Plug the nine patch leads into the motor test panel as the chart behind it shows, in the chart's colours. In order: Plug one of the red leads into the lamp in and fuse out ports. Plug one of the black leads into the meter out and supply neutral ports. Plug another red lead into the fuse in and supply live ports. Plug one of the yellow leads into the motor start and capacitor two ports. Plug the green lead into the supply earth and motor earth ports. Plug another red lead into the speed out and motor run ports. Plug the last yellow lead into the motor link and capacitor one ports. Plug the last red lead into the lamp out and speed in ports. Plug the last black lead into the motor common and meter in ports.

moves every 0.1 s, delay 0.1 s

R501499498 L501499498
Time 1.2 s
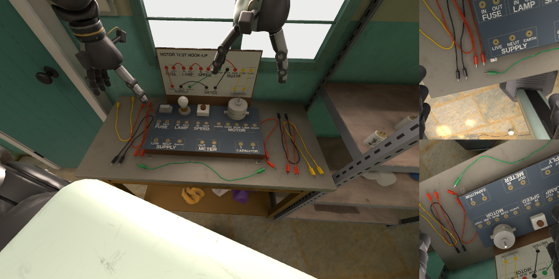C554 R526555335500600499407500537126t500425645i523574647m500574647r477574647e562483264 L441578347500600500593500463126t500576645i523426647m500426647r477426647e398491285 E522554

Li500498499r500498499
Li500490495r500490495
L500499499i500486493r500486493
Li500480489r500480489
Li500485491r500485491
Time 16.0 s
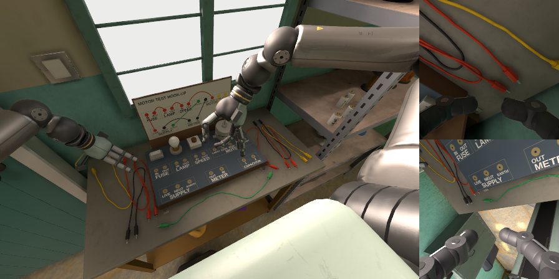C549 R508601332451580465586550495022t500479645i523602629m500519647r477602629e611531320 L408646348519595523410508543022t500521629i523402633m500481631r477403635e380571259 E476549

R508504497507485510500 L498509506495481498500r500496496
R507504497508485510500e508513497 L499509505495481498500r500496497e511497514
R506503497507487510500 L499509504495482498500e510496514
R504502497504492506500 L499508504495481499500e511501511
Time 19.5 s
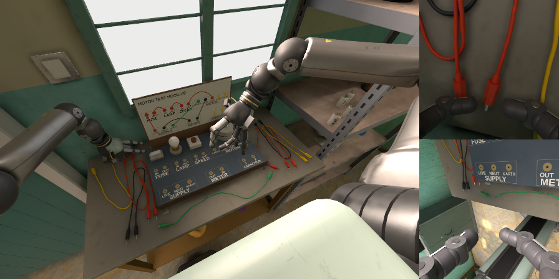C549 R512603330446575461572565525022t500479645i523602629m500519647r477602629e617538317 L404664358508599514414514452022t500521629i523402633m500481631r477397629e399575277 E476549

L500507498
L500503498
hold
Lt500498500m500502500
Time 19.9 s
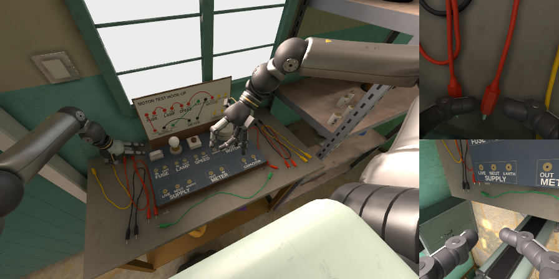C549 R512603330446575461572565525022t500479645i523602629m500519647r477602629e617538317 L404667358508599514414514452022t500521629i523402633m500481630r477397629e401577277 E476549

Lt500495500m500505500
hold
Lt500496500m500505500
Lt500496500m500505500
Lm500505500
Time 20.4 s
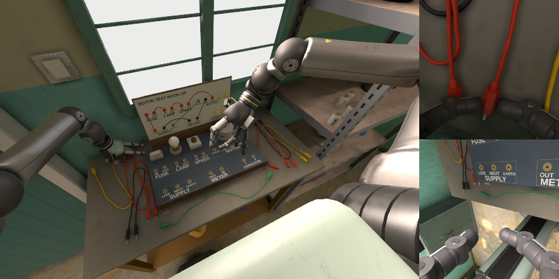C549 R512603330446575461572565525022t500479645i523602629m500519647r477602629e617538317 L404667358508599514414514452011t500516629i523402633m500487631r477397629e401577277 E476549

Lt500496499m500505500
Lt500500499m500501499
Lt500498498i500497498m500504497r500503503
Li500501501m500506496r500506505
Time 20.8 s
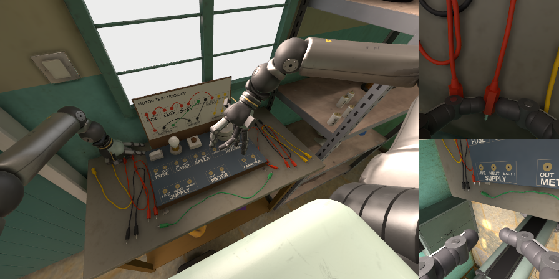C549 R512603330446575461572565525022t500479645i523602629m500519647r477602629e617538317 L404667358508599514414514452009t500515629i523402633m500489631r477397629e401577277 E476549

Lt500497498i500505504r500506505
L500497498t500496498i500507506m500506497r500506505
L500494498i500507505r500506505
L500491498i500505504m500506497r500506505
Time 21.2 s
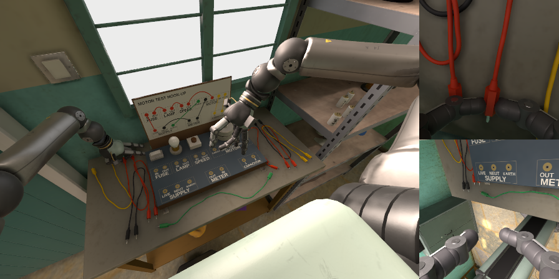C549 R512603330446575461572565525022t500479645i523602629m500519647r477602629e617538317 L404666358508599514414514452007t500515629i523407637m500490630r477404635e400577277 E476549

L500490498r500506504
L500489498r500504503
L500489498
L500492498i500501500r500503502
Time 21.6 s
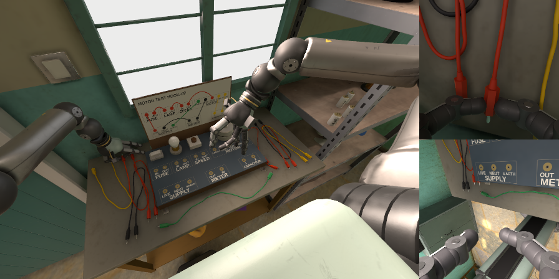C549 R512603330446575461572565525022t500479645i523602629m500519647r477602629e617538317 L404662358508599514414514452007t500514629i523411640m500490630r477410639e399575276 E476549

Lm500506497r500501501
Li500502501
Li500505503
L500497498t500495498m500509496r500499499
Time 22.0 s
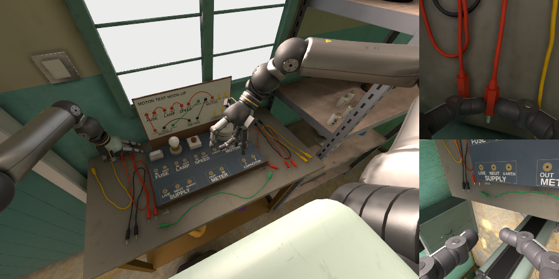C549 R512603330446575461572565525022t500479645i523602629m500519647r477602629e617538317 L404661358508599514414514452007t500514629i523412640m500490630r477412640e399575276 E476549

L503489494t500490495i500502501m500516490r500497498
L506481489501499499500t500485490m500524482
L508474484501496495500t500484489i500501500m500525480r500497498e479491486
L509471480501493491500t500484490i500502501m500526480r500499499e475486483
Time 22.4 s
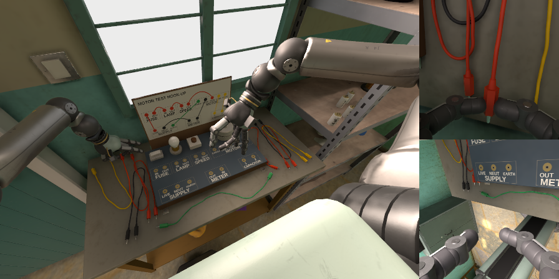C549 R512603330446575461572565525022t500479645i523602629m500519647r477602629e617538317 L406656355509599515414515451006t500513628i523416642m500490631r477410640e395574273 E476549

L511466478501491489500i500503502m500526479r500501500e472480477
L513465475500491488500i500504502r500501501e473478474
L515463472500491487500i500503501m500527478r500504502e473475473
L516464470499491487500i500501500r500505503e476476471
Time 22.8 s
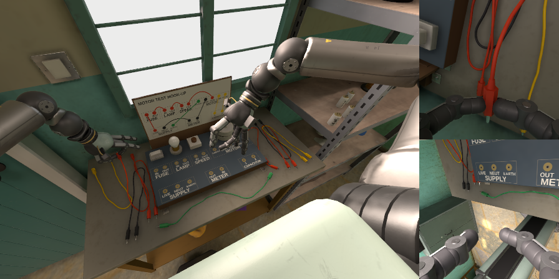C549 R512603330446575461572565525022t500479645i523602629m500519647r477602629e617538317 L412641346522596518425529440005t500513628i523419644m500490631r477411640e383566263 E476549

L517465469499491487500i500501500r500503502e478481471
L518467470499491487500i500502501r500503502e481490472
L518467469498492487500
L517466470498492487500t500485491m500527477r500501500
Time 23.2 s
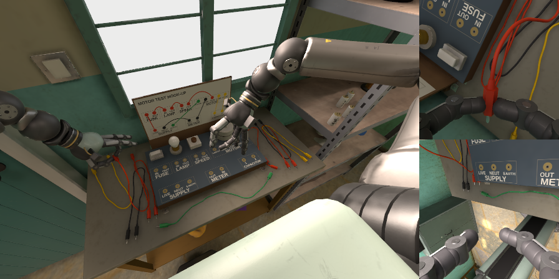C549 R512603330446575461572565525022t500479645i523602629m500519647r477602629e617538317 L419626334536591521440540431005t500513628i523421645m500490631r477415643e372558249 E476549

L516466472498492487500
L515463475498492487500
L513460477497493487500r500502501
L511458480496493488500r500504502
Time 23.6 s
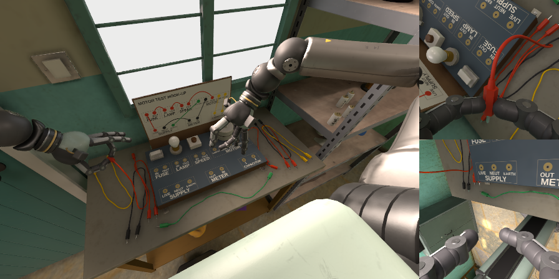C549 R512603331446575461572565525022t500479645i523602629m500519647r477602629e617538317 L426611323550583524458548423005t500513628i523422645m500490631r477416643e367558236 E476549

L509456484496493487500
L508455486496493487500e496490484
L506454488496493487500
L505454490496494487500
